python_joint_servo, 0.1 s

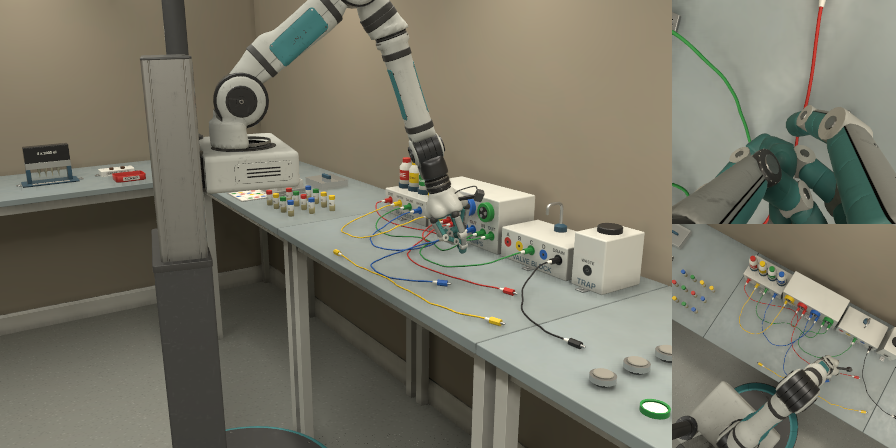R joints 6 42 120 -87 7 -82, 558 -81 82, 29 -15 -95, -90 29 -32, 21, tips 0 31 91, 15 -4 147, -4 -10 126, 7 -12 109, -15 -5 146. Torso joints 767. Base. Camera -125 -1477 578, 25 93 -27, 96 -27 -3
arm.servo_j([0.106, 0.725, 2.100, -1.519, 0.116, -1.427])
arm.gripper.move(0.021)
arm.move_thumb(0.000, 0.031, 0.091)
arm.move_index(0.015, -0.004, 0.147)
arm.move_middle(-0.004, -0.010, 0.126)
arm.move_ring(0.007, -0.012, 0.109)
arm.move_little(-0.015, -0.005, 0.146)
torso.move(0.767)
base.move(0.000, 0.000, 0.000)

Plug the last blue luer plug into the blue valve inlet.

arm.servo_j([0.049, 0.717, 2.163, -1.746, 0.230, -1.101])
arm.gripper.move(0.031)
arm.move_thumb(0.000, 0.028, 0.100)
arm.move_index(0.015, -0.005, 0.147)
arm.move_middle(-0.013, -0.018, 0.111)
arm.move_ring(0.012, -0.017, 0.093)
